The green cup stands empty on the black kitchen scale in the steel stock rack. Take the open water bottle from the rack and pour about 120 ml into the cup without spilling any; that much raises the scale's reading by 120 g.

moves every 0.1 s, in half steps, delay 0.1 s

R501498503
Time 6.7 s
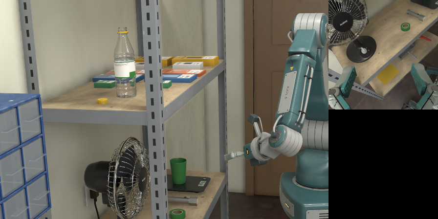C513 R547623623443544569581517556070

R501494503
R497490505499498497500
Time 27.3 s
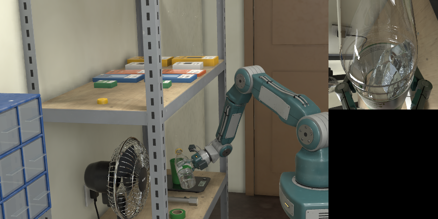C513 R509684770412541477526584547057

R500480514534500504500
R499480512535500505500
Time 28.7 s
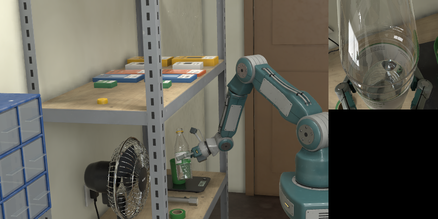C513 R508674776407538504520540589056

hold
hold
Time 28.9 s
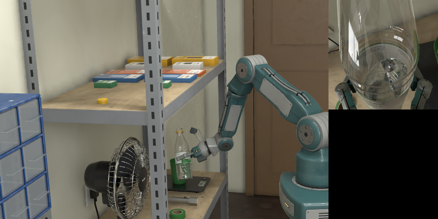C513 R508674776407538504520540589056

hold
R506490492502498501500
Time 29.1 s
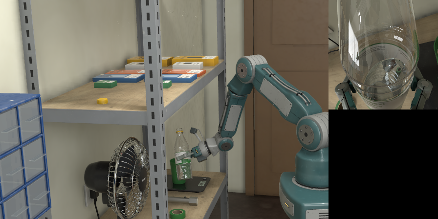C513 R508674776407538504520540589056

R510484485505496503500
R517474475508490506500
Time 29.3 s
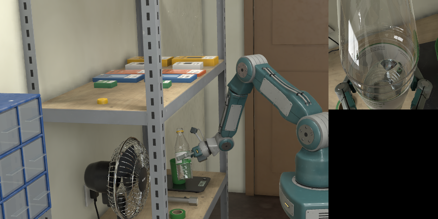C513 R509673775407537503519539590056

R523466463512486508500
R532454449516482509500
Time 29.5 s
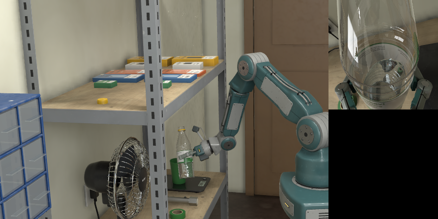C513 R511671772406535501514536592056

R539448437519478511500
R543442430519476511500
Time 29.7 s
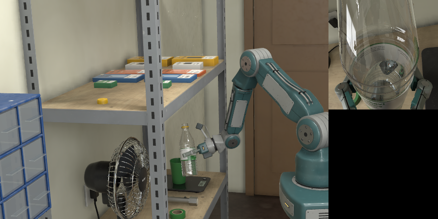C513 R514666766405532497507530595056

R544440428519476511500
R544438426519474508500
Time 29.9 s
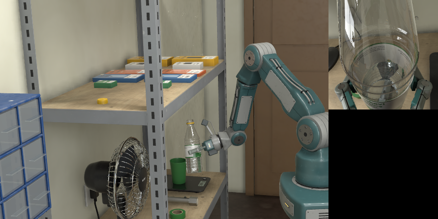C513 R519660759405528491497523597056

R544438421519474508500
R544436421517474507500
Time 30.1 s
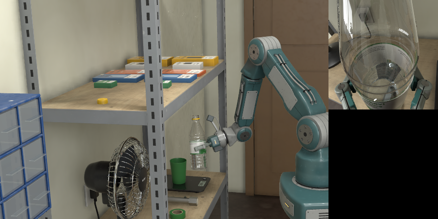C513 R524654751405527484488516598056

R544436421515474506500
R542434422514474505500
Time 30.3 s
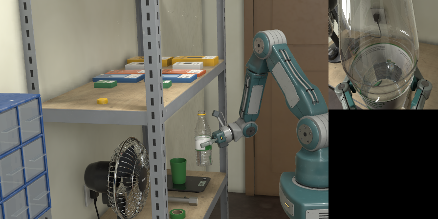C513 R529647742406525477478509597056

R540432421512474503500
R536428420508476503500
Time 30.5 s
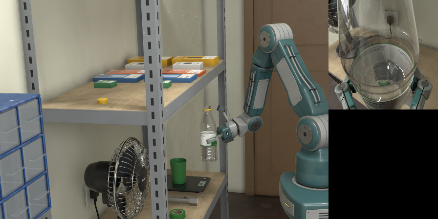C513 R533640734408525469469504595056

R533424421506476502500
R526422423504476501500
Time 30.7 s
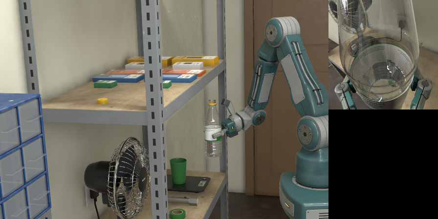C513 R537632726411525462461501592056

R520418424502476501500
R517414426500478500500
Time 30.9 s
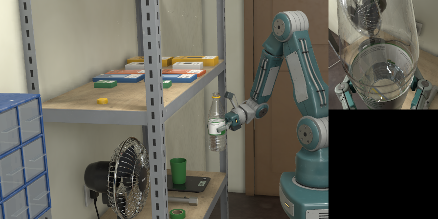C513 R540624718414526455454500589056

R513412429500478500500
R510410429500478500500
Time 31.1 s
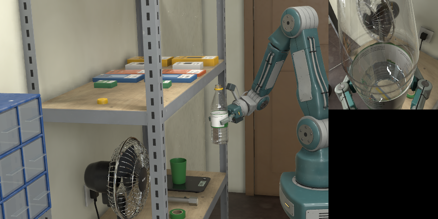C513 R541615710418526449447500585056

R506410431500480500500
R501408435499480502500
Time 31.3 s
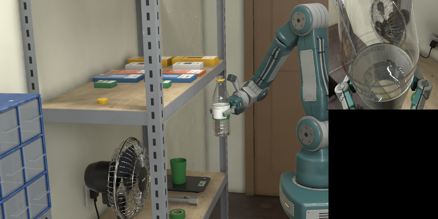C513 R542605702423526442440500580056

R495408436499482502500
R490408437500482500500
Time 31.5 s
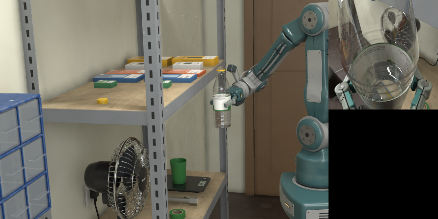C513 R542596695427526437435500576056

R485408441500484500500
R478406444497486501500
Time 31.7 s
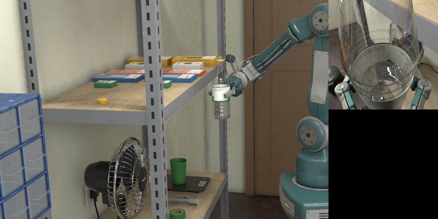C513 R541586688431526432430500571056

R472406445497488501500
R467408449500490500500
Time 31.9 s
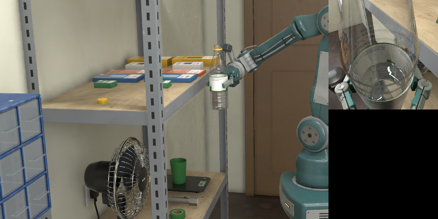C513 R538576681435526429426500568056

R462410450
R454414451
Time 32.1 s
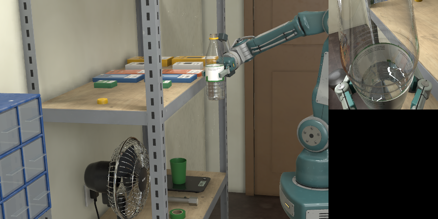C513 R535569677437526427424500565056

R444420452
R428430456499504502500
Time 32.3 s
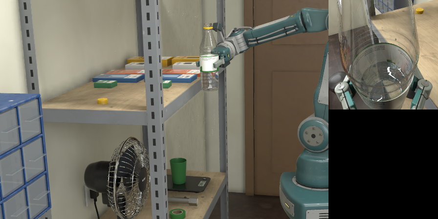C513 R531560671438527427424500565056

R417442462499508502500
R405458469499510502500
